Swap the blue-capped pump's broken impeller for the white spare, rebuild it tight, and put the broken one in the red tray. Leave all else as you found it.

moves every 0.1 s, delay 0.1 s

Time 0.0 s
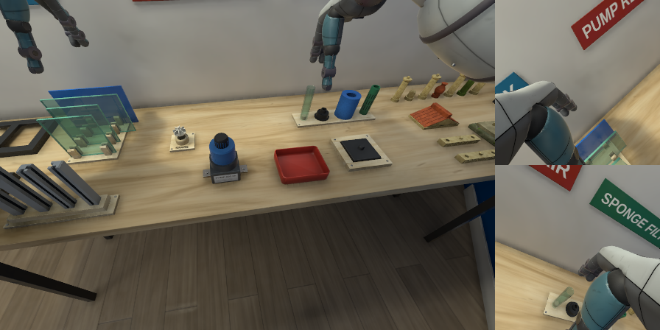C549 R547554377500600500506500600119t521486652i530630654m506630655e636545296 L398541371500600500494500400119t522514652i530370654m506370654e343555270

hold
R496500497500502500500t500503501i500497501m500496500 L501500498500503500500t500497501i500503501m500504500
R491500493500506500500t500507501i500493501m500493500 L502501494500508500500t500493501i500507501m500507500
R479501485500513500500t500510501i500490501m500490500e487494513 L504501488500516500500t500490501i500510501m500510500
R466502477500520500500t500511500i500490500m500489500e480478520 L506502482500525500500t500489500i500510500m500511500
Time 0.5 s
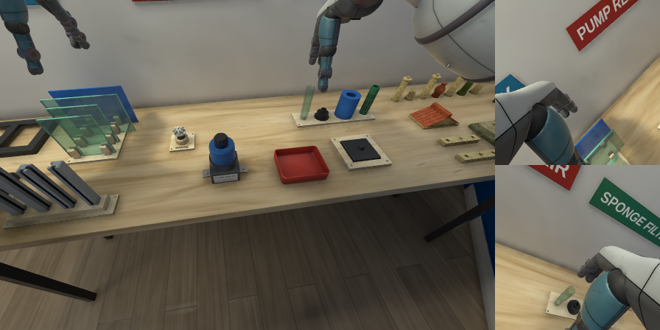C549 R543554374500600500516500599109t521494653i530622655m506623654e633545299 L399541369500600500482500402109t522507653i530378655m506377654e341555268

R456502469500525499500t500510500i500490500m500489500e473456525 L507503477500531500500t500490500i500510500m500511500
R451502465500528499500t500505501i500498500m500498500e464442528 L507503476500534499500t500490500i500510500m500511500
R451502465500529499500t501521501i500487501m500493500e455436528 L508502476499534499500t500490500i500510500m500511500
R452503466499529500500t500503500i500499500m500498500e449431524 L508503477499533499500t500489500i500510500m500511500e500502498
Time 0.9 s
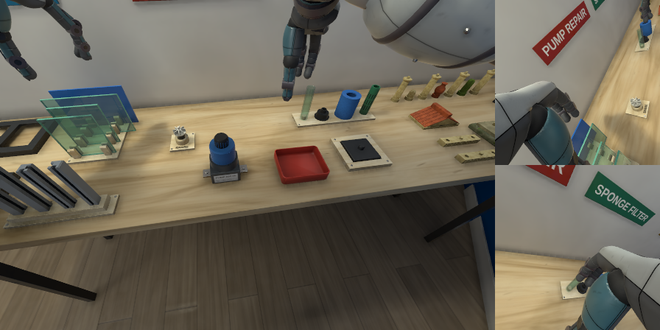C549 R525556360500600501551499586088t522506654i530613655m506615655e619524310 L403542359499600501440500420082t522494653i530391655m506391654e339555263

R453502467499529500500i500499499m500497500e443424518 L509502477499532499500t500489500i500510500m500510500e502507501
R453502465499530499500i500503499e435426514 L508503477499532499500t500491500i500505500m500503500
R451502464499530499500e428433510 L507502479499529499500t500501500i500500499
R449503463499530500500e424436503 L505502485499521500500t500501500i500501500m500502500
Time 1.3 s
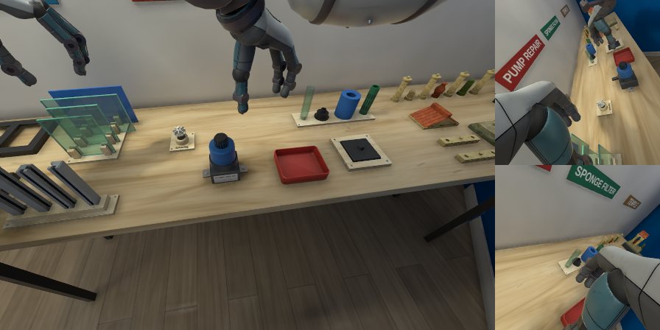C549 R505557346500600501582500557086t521505653i530611655m506612654e594495316 L406543350500600501411500454065t522484653i530399655m506398654e340558264

R453507467499528500500e427440495 L503501492499513500500t500497500i500503500m500502500
R463515473499523500500e438456493 L501501496t501480498i500514499m500507499
R476521482499516500500e459483499 Lt500499500i500501500m500501500
R489521492e480501504 Lt499504500
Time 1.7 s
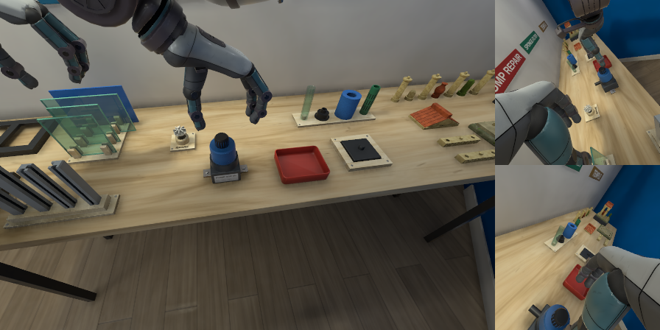C549 R490562335500600501596499527086t521505653i530611655m506612654e569478315 L407544348500600500407500464048t522474653i530407654m506403654e341559265

R498517498
hold
Lt500501500
hold
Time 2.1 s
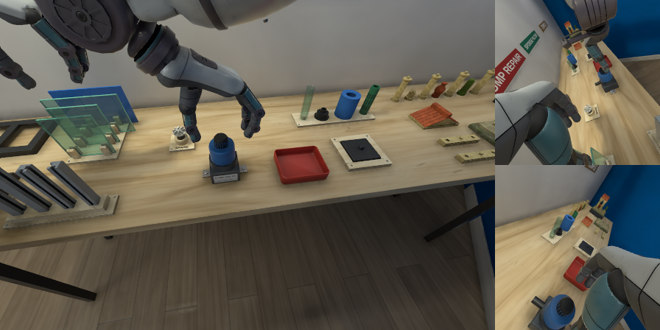C549 R489567334500600500597500526086t521505653i530611655m506612654e567480315 L407544348500600500407500464061t521483653i530401655m506401654e341559265

hold
hold
hold
L501500500e496491495
Le491483488
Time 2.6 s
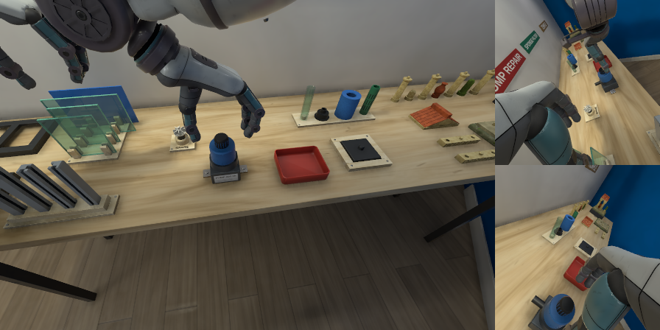C549 R489567334500600500597500526086t521505653i530611655m506612654e567480315 L407544348500600500407500464061t521483653i530401655m506401654e340558264

Le490476487
Le491478487
Le492481487
Le493482488
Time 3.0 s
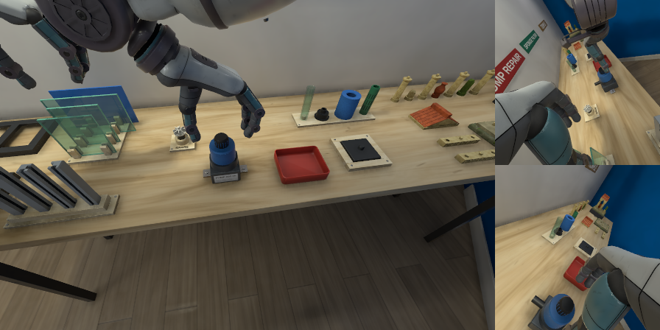C549 R489566334500600500597500526086t521505653i530611655m506612654e567480316 L407544348500600500407499464061t521483653i530401655m506401654e337549260

Le494483490
Le495483491
R500500500 Le496484492
Le496486491
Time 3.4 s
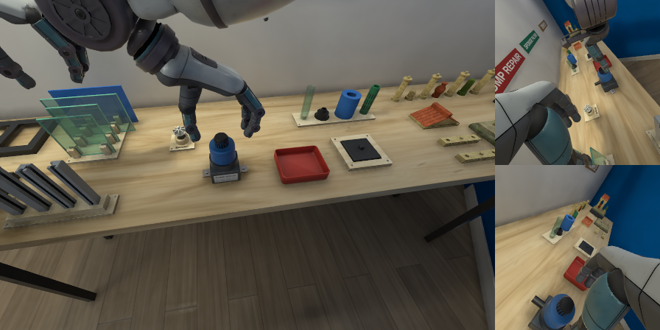C549 R489566334500600500597500526086t521505653i530611655m506612654e568479315 L407543347500600500407500464061t521483653i530401655m506401654e335542256

Le497487493
Le497488493
Le498489495
Le498490495
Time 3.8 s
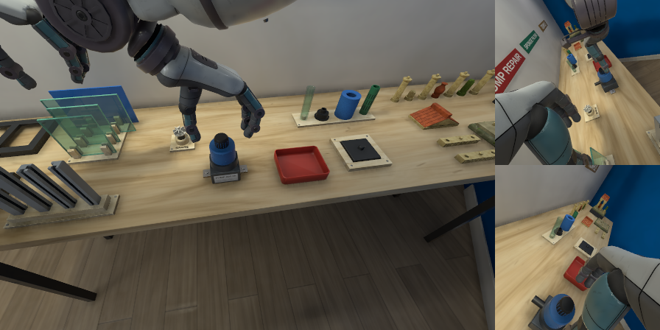C549 R489567334500600500597500526086t521505653i530611655m506612654e567480316 L407544348500600500407500464061t521483653i530401655m506401654e334537253

hold
Le498491496
hold
L500499500e498491496
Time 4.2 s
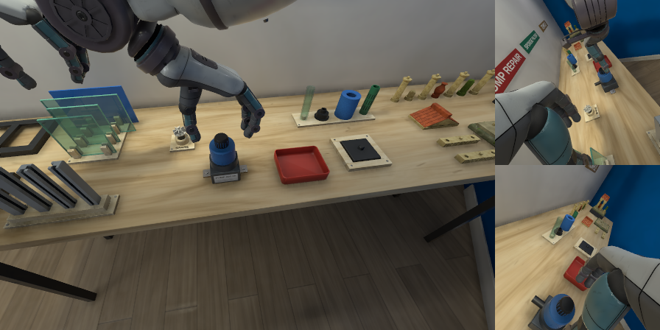C549 R489567334500600500597500526086t521505653i530611655m506612654e567480315 L407544348500600500407500464061t521483653i530401655m506401654e333534252

Le498491497
hold
Re501500500 Le499492497
hold
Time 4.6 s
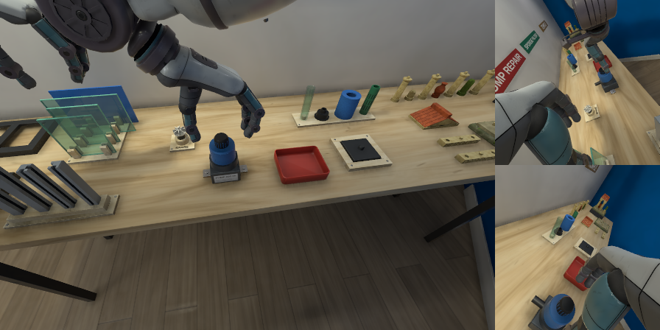C549 R489566334500600500597500526086t521505653i530611655m506612654e567480316 L407544348500600500407500464061t521483653i530401655m506401654e333531251

Re499500500 Le499491496
hold
Le500493496
hold
